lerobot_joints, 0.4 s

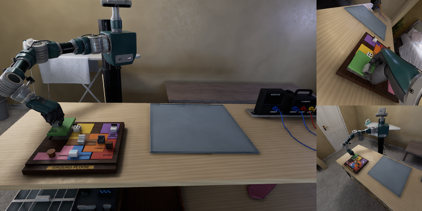R joints 96 78 -109 57 142 -78 -87, 479 -520 81, 0 11 -99, 55 83 9, 10, tips 15 30 124, 15 66 125, 7 45 63, -10 43 56, -22 42 51. Torso joints 620. Base. Camera 1285 -594 531, -70 55 -45, 60 80 4
{"j1.pos": 95.9, "j2.pos": 78.1, "j3.pos": -109.2, "j4.pos": 56.7, "j5.pos": 141.5, "j6.pos": -77.6, "j7.pos": -87.1, "grip.pos": 11, "thumb_x.pos": 15.2, "thumb_y.pos": 30.3, "thumb_z.pos": 124.0, "index_x.pos": 14.8, "index_y.pos": 65.9, "index_z.pos": 125.2, "middle_x.pos": 6.6, "middle_y.pos": 45.2, "middle_z.pos": 62.5, "ring_x.pos": -10.0, "ring_y.pos": 43.4, "ring_z.pos": 55.6, "little_x.pos": -21.8, "little_y.pos": 41.8, "little_z.pos": 50.6, "t1.pos": 620.4, "forward.pos": 0.0, "left.pos": 0.0, "turn_left.pos": 0.0}

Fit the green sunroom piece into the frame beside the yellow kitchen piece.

{"j1.pos": 94.8, "j2.pos": 78.0, "j3.pos": -109.1, "j4.pos": 56.7, "j5.pos": 142.5, "j6.pos": -77.0, "j7.pos": -87.8, "grip.pos": 0, "thumb_x.pos": 16.2, "thumb_y.pos": 45.6, "thumb_z.pos": 119.1, "index_x.pos": 17.2, "index_y.pos": 50.1, "index_z.pos": 120.7, "middle_x.pos": 6.6, "middle_y.pos": 44.5, "middle_z.pos": 63.2, "ring_x.pos": -10.1, "ring_y.pos": 43.7, "ring_z.pos": 55.5, "little_x.pos": -21.4, "little_y.pos": 41.8, "little_z.pos": 50.6, "t1.pos": 620.4, "forward.pos": 0.1, "left.pos": 0.1, "turn_left.pos": 0.0}
